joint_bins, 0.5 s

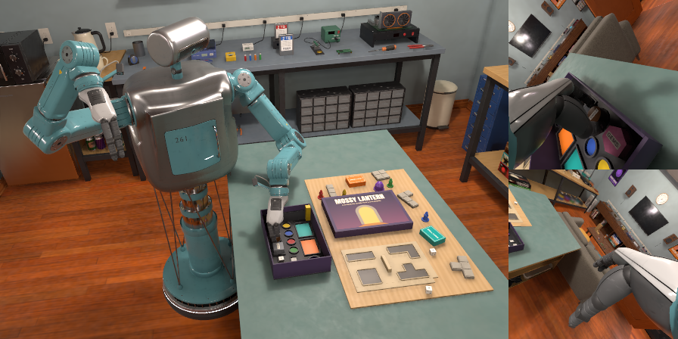R joints 114 45 -50 92 76 -115 38, 489 -287 474, 0 0 -100, 100 0 0, 96, tips 15 -12 123, 21 106 124, 4 106 125. L joints 43 26 -42 97 36 -69 9, 549 118 24, 4 1 -100, -84 55 -3, 15, tips 16 -26 124, 15 -68 125, 6 -45 64. Torso joints 308. Base. Camera 1437 -329 958, -76 33 -56, 44 90 -6

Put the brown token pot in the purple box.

128 128 128 128 128 128 128 255 128 128 128 128 128 128 128 128 128 128 128 128 128 128 128 128 58 128 139 130 127 117 130 128 128 128 128 128 128 128
